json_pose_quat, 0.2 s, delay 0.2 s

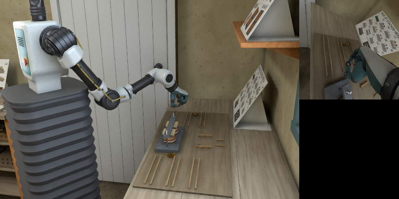R 595 -228 916, 0 0 -100, 100 4 0, 7, tips 18 31 107, 18 62 108, 7 45 63, -10 43 56, -22 42 51. Base. Camera -416 -1361 1486, 55 77 -32, 80 -60 -4
{"arm": {"position": [0.595, -0.228, 0.916], "rotation": [0.000, 0.694, 0.720, 0.001], "gripper": 0.007, "thumb": [0.018, 0.031, 0.107], "index": [0.018, 0.062, 0.108], "middle": [0.007, 0.045, 0.063], "ring": [-0.010, 0.043, 0.056], "little": [-0.022, 0.042, 0.051]}, "base": [0.000, 0.000, 0.000]}

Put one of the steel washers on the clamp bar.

{"arm": {"position": [0.539, -0.264, 0.926], "rotation": [-0.002, 0.792, 0.610, 0.001], "gripper": 0.000, "thumb": [0.017, 0.034, 0.104], "index": [0.019, 0.057, 0.106], "little": [-0.021, 0.041, 0.052]}}
